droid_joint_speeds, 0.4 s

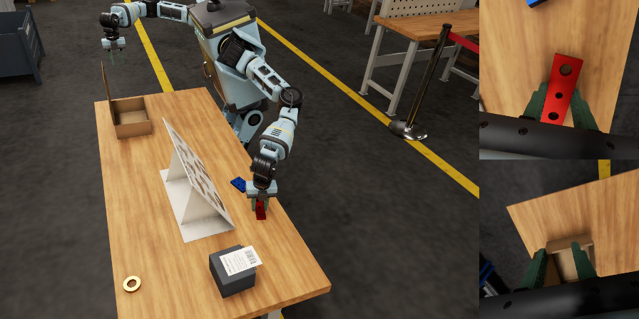R joints 112 43 -93 91 -82 87 -42, 524 -230 1042, -1 10 -99, -100 0 1, 38. L joints 137 121 -132 71 81 -71 -146, 107 765 812, 0 0 -100, -97 23 0, 36. Torso joints 479. Base. Camera 532 1650 1810, -28 -74 -62, -94 33 3

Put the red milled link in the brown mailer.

[0.00, 0.01, 0.00, 0.00, 0.00, 0.00, 0.00, 0.66, -0.09, 0.05, 0.24, 0.14, -0.07, -0.17, 0.04, 0.77, -0.001, 0.000, 0.000, 0.000]
